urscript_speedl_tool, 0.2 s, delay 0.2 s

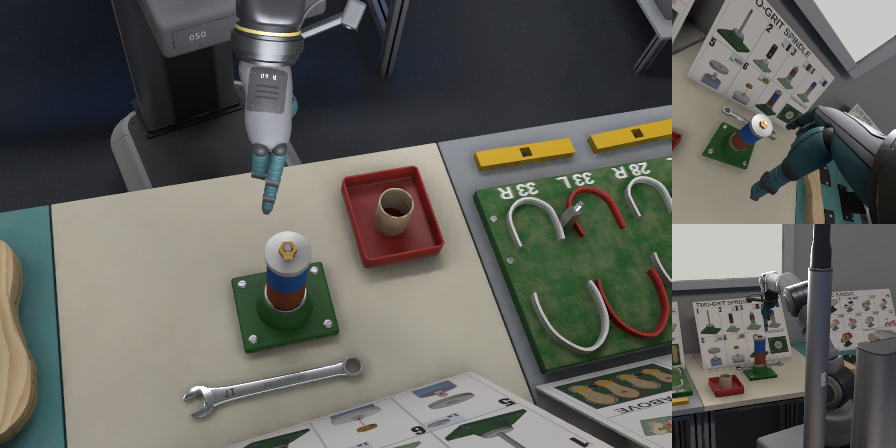R -14 592 387, 0 100 1, -8 1 -100, 60, tips 13 -10 103, 13 89 104, 6 36 62. Camera 824, 8 88 47, 100 -9 0

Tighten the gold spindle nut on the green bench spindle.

halt
